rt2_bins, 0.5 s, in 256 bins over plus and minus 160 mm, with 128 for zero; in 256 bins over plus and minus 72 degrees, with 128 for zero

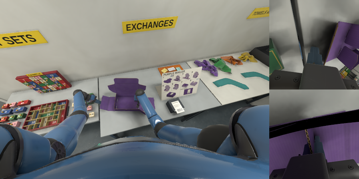R 506 -78 17, 14 -1 -99, -9 -100 0, 7. L 518 326 22, -4 -59 -81, -7 -80 59, 0. Base. Camera 97 -4 873, 55 -4 -84, -7 -100 0

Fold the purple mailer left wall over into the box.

0 128 128 128 128 128 128 254 127 113 127 128 128 128 255 128 128 128
